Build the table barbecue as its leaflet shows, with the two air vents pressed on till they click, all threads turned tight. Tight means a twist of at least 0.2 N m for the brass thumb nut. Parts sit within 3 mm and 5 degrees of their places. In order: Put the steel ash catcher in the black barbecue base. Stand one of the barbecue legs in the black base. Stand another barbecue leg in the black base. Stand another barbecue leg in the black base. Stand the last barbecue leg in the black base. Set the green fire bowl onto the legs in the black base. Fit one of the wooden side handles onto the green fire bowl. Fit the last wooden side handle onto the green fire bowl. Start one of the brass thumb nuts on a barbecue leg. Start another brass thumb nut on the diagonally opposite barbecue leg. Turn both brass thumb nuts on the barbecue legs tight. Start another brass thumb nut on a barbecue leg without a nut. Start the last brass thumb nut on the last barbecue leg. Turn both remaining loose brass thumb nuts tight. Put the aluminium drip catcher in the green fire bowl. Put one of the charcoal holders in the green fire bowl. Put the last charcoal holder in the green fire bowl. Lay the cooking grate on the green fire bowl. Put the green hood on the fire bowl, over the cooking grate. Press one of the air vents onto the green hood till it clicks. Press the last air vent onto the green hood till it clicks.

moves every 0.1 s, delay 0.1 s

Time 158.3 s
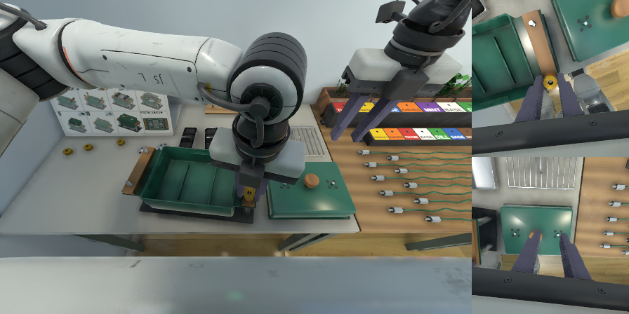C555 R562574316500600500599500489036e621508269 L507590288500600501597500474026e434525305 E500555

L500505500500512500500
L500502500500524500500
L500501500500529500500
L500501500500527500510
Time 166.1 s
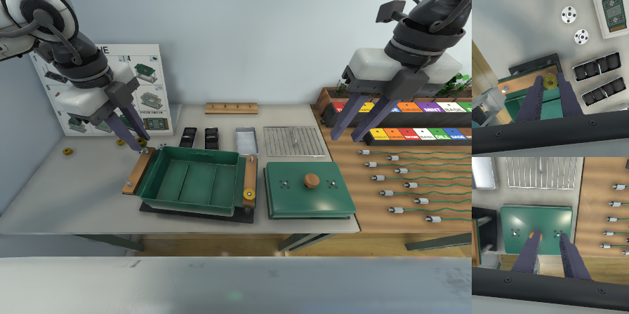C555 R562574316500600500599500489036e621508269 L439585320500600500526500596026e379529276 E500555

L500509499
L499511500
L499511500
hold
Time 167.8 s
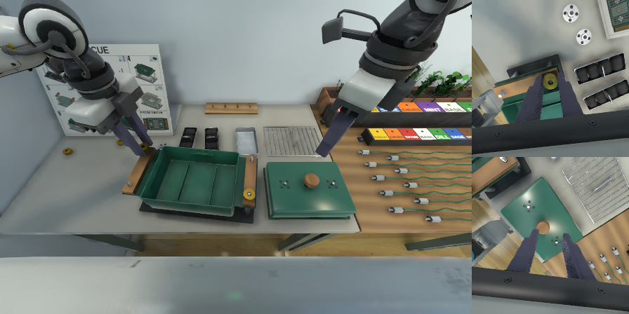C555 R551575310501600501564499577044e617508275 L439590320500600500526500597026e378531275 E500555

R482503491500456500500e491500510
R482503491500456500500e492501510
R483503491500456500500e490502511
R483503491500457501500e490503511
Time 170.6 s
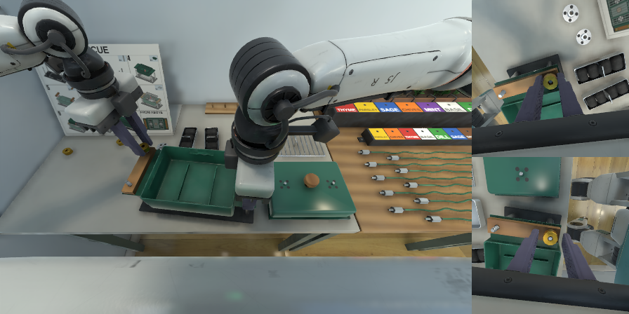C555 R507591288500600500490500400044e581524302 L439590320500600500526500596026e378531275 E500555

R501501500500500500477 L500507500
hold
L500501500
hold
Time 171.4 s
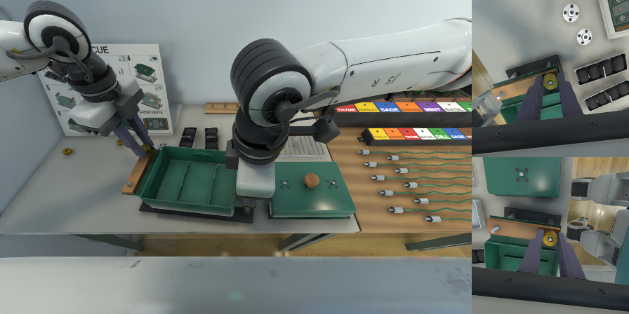C555 R508591288500600500489500401025e581524302 L439592320500600500527500596026e378531275 E500555

R500500500500546500500e500491499 L500501500500542500500e502498500
R500500500500556500500 L500501500500552500500
R500500500500558500500 L500501500500554500500
R500500500500558500500 L500501500500553501500
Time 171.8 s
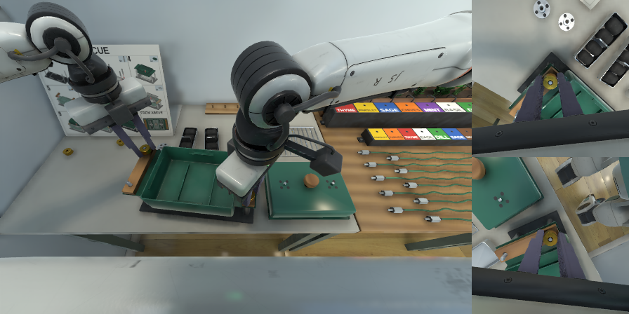C555 R508592288500600500429500429025e581521302 L439592320500600500578500562026e378531275 E500555

R500500500500558500500e500490498 L500501500500553500500
R500500500500558500500 L500501500500553500500
R501500500500559500500 L500501500500553500500
R501500500500559500500e500490497 L500501500500554500500e500499502
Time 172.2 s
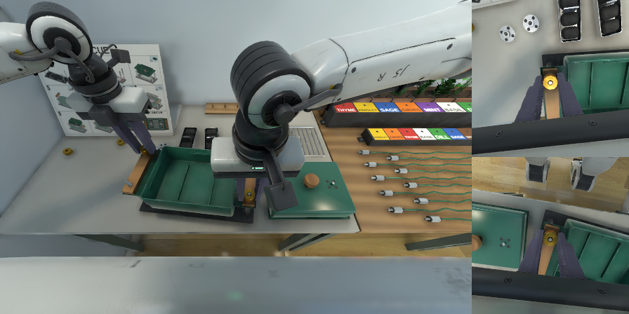C555 R507592288500600500400500509025e581518301 L439592320500600500599500487026e379532276 E500555

R501500500500558500500 L500501500500554501500
R501500500500558500500 L500501500500553500500
R501500500499558500500e499489497 L500501500500553500500
R501500500499558500500 L500501500500553500500
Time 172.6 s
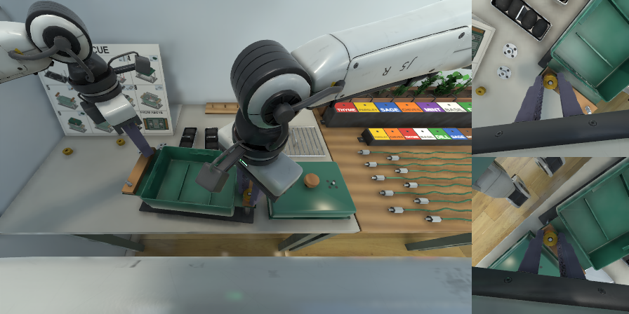C555 R507592288500600500444500583025e581514300 L439592320500600500560500420026e379532276 E500555

R501500500500558500500 L500501500500553500500
R501500500500559499500 L500501500500553500500
R501500500500559499500e497486496 L500501500500554500500e500499500
R501500500500558500500 L500501500500554500500
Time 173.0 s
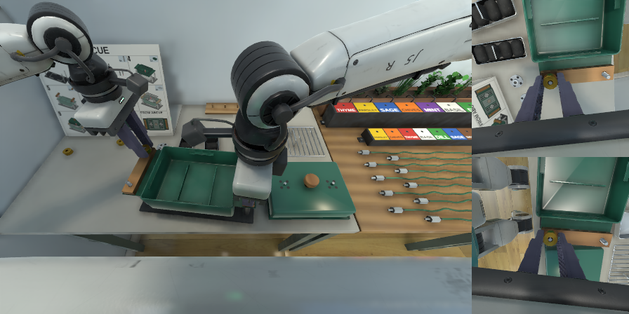C555 R507592288500600500528500596025e580509299 L439592320500600500483500401026e379533276 E500555

R501500500500558500500 L500501500500553500500
R501500500500558500500e497485494 L500501500500553500500
R501500500499558500500 L500501500500553500500
R501500499499558500500 L500501500500553500500
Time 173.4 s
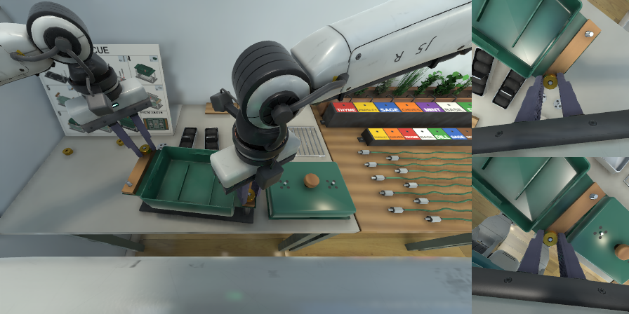C555 R507592288500600500592500540025e579503297 L439592320500600500417500444026e379533276 E500555

R501500499500558500500 L500501500500553500500e499499499
R501500499500558499500 L500501500500553500500
R501500499500559499500e493482492 L500501500500554500500
R501500499500558500500 L500501500500554500500
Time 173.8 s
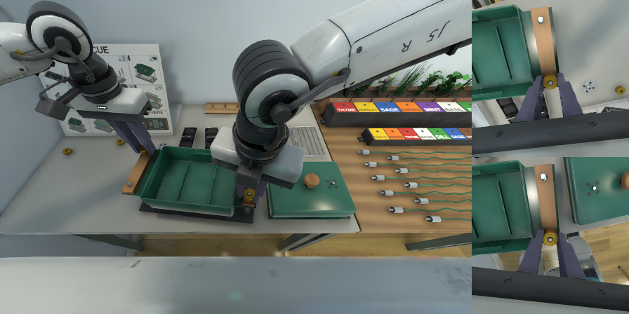C555 R508592288500600500589500455025e577497294 L439592320500600500402500520026e379533276 E500555

R501500500499554500510 L500501500500549500510
R500500500499534500509 L500501500500531500508
R500500500500512499500
R500500500
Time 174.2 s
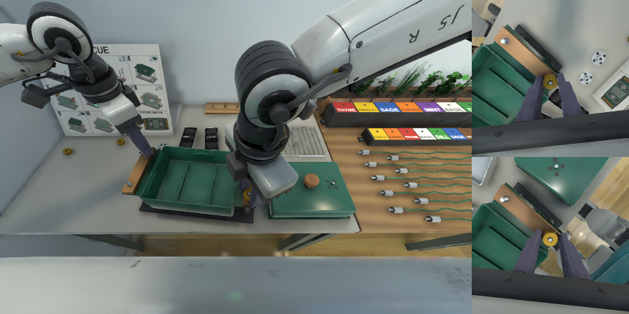C555 R508592288500600500545500411035e575491291 L439592320500600500429500571026e379534276 E500555

hold
hold
R500500500500496500500 L500500500500496500500
R500500500500475500500 L500499500500475500500
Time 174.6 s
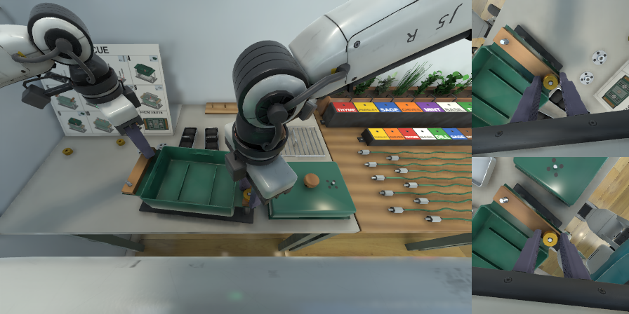C555 R508592288500600500546500411034e575491291 L439592320500600500429500570034e379534276 E500555

R500500500500453500500e506512507 L500498500500453500500e500496500
R500500500500443500500 L500498501500443500500
R500500500500441500500 L500499500500441500500
R500500500500440500500 L500500500500440500500
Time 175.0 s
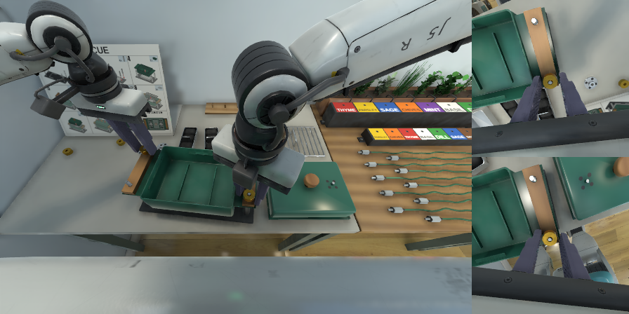C555 R508592288500600500592500461034e577496294 L439592320500600500400500509034e379533276 E500555

R500500500500440500500e505514506 L500500500500440500500
R500501500500441500500 L500500500500441500500e500496499
R500500500500441501500 L500500500500441500500
R500500500500441500500e504511505 L500500500500440500500
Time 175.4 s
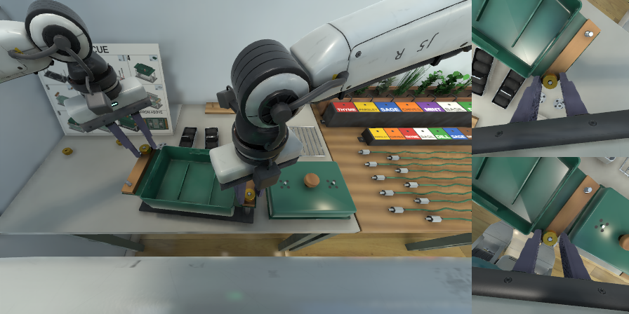C555 R508591288500600500588500548034e579502296 L439591320500600500431500428034e379532276 E500555

R500500500500441500500 L501500500500440500500
R499500500500440500500 L500500500500441500500
R500501500500440500500 L500500500500441500500
R500500500500441500500 L500500500501441500500
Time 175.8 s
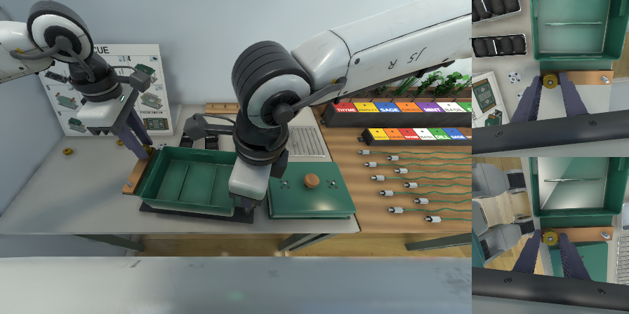C555 R508592288500600500517500599034e580508299 L439592320500600500514500401034e379532276 E500555

R500500500500441500500e501510503 L500500500501441500500
R500500500500441500500 L500500500500440500500
R500500500500441500500 L500500500500440500500
R500500500500441500500e500508502 L500501500500441500500e499497499
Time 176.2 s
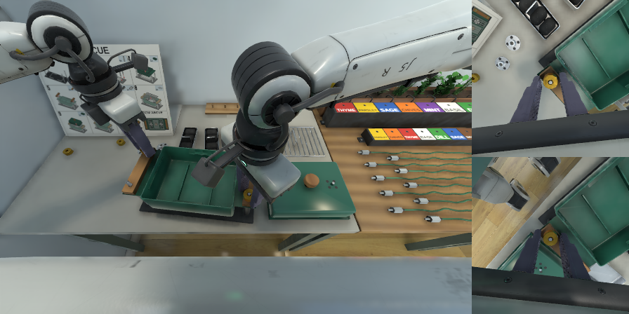C555 R508592288500600500434500575034e581514300 L439592320500600500586500449034e379532276 E500555

R500500500500440500500 L500500500500441500500
R500500500500440500500 L500500500500441500500
R500501500500441500500 L500500500500441500500
R500500500500441500500e498506501 L500500500500440500500
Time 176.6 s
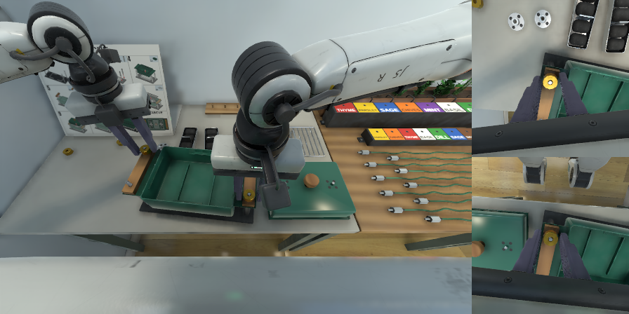C555 R508592288500600500400500495034e581518301 L439592320500600500594500535034e379532276 E500555

R500500500500441500500 L500500500500440500500e499497499
R500500500501440500500 L500500500500441500500
R500500500501444500487 L500500500500445500487
R500500500500466500500 L500500500500465500500
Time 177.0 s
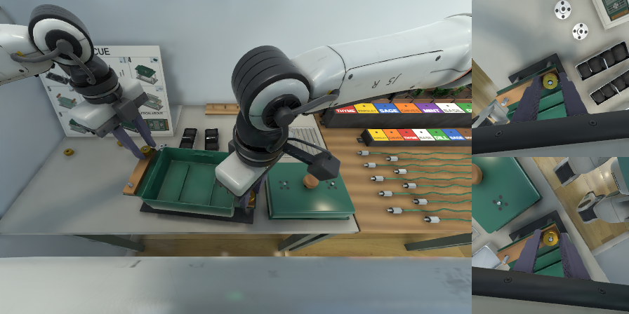C555 R508593288500600500441500419034e581522302 L439593320500600500531500595034e378532276 E500555

R500500500500488500500 L500500500
hold
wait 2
R500500500500500500494
hold
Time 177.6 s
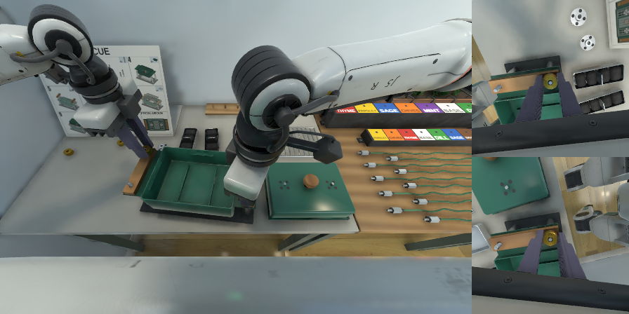C555 R508593288500600500459500409026e582523302 L439593320500600500511500599025e378532275 E500555

hold
R500500500500525500500 L501500500500525500500
R500500500500550500500 L501500500500550500500e500499500
R500500500500559500500 L501500500500558500500
R500500500500559500500e499490498 L500500500500559500500
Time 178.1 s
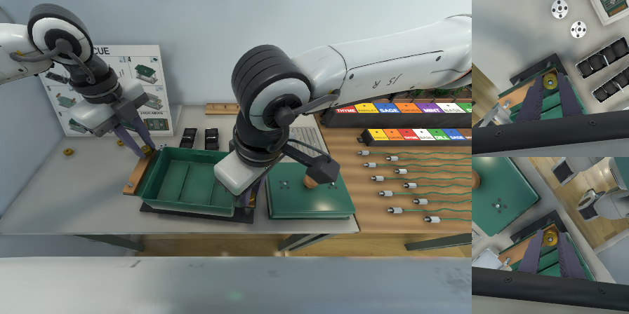C555 R508592288500600500421500438026e582522302 L439592320500600500556500583025e379532276 E500555

R501500500500559500500 L500500500500560500500
R501500500499560500500 L500500500500559500500
R501500500499560500500e499489497 L500500500500559500500e501499499
R501500500500559500500 L500500500500560500500
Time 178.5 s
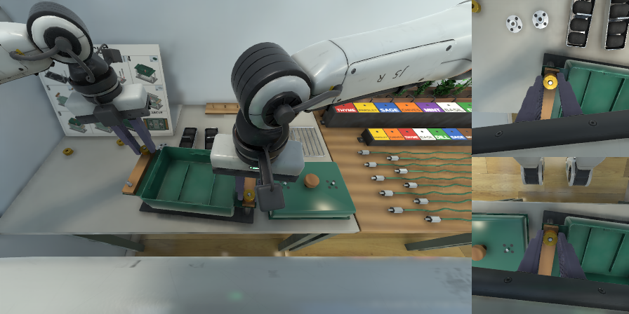C555 R508592288500600500403500523026e581518301 L439592320500600500600500509025e379532276 E500555

R501500500500559499500 L500500500500560500500
R501500500500560499500 L500500500500559500500
R501500500500560500500 L500500500500559500500
R501500500500559500500e499489497 L500500500500559500500e499499499
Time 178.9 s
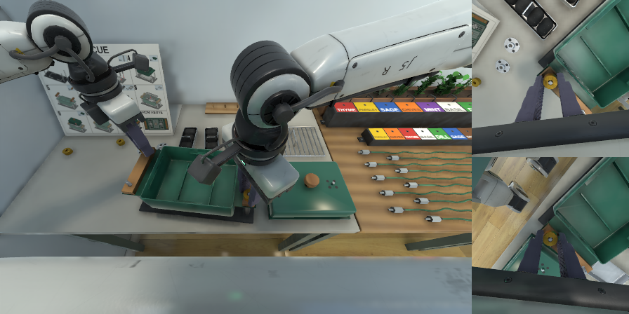C555 R507592288500600500457500590026e581513300 L439592320500600500569500427025e379532276 E500555

R501500500500559500500 L500500500500560500500
R501501500500560499500e498486496 L500500500500560500500
R501501500499560499500 L500500500500559500500
R501501500500559500500 L500500500500559500500
